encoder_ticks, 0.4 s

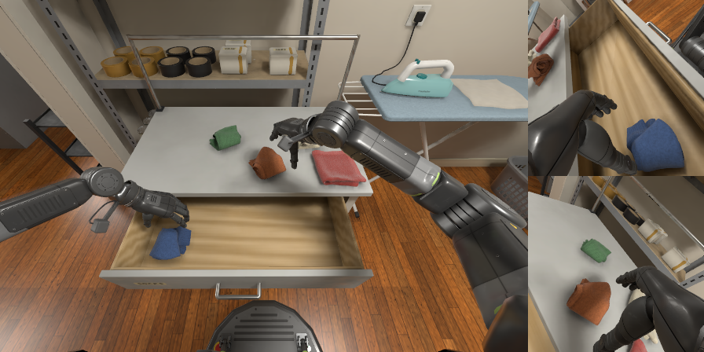R joints 61 33 -58 105 44 -68 32, 536 -57 960, 15 9 -98, 85 49 18, 96, tips 16 -12 123, 21 104 125, 4 106 125, -13 107 121, -28 104 103. L joints 57 69 -78 101 99 -55 -62, 380 302 796, 0 15 -99, -11 98 15, 90, tips 15 6 125, 21 -100 126, 4 -99 125, -13 -100 122, -28 -99 105. Torso joints 301. Base. Head 0 49. Camera 87 1 1387, 63 0 -77, 0 -100 0
2744,2421,1385,3245,2543,1275,2416,96,16,-12,123,21,104,125,4,106,125,-13,107,121,-28,104,103,2692,2828,1162,3199,3173,1422,1345,90,15,6,125,21,-100,126,4,-99,125,-13,-100,122,-28,-99,105,301,0,0,2048,2047,2601

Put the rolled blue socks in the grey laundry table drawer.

2744,2421,1385,3245,2544,1275,2416,96,15,-12,124,21,106,125,4,106,125,-13,107,121,-28,104,102,2691,2787,1114,3133,3154,1405,1243,90,15,6,125,21,-100,126,4,-99,125,-13,-99,121,-28,-99,105,301,0,0,2048,2047,2601
